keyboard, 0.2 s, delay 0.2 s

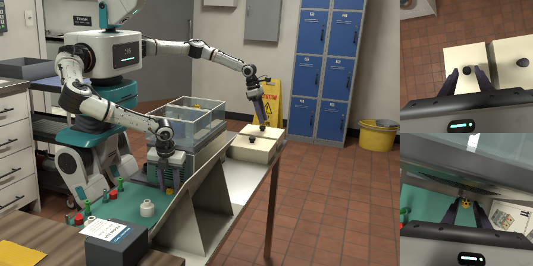R -90 669 1332, 7 97 25, 96 0 -28, 43. L 338 569 1934, 32 94 -13, -39 0 -92, 50. Base. Camera 687, 1 32 95, 100 -3 0

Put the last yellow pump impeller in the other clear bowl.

R> r6 x28
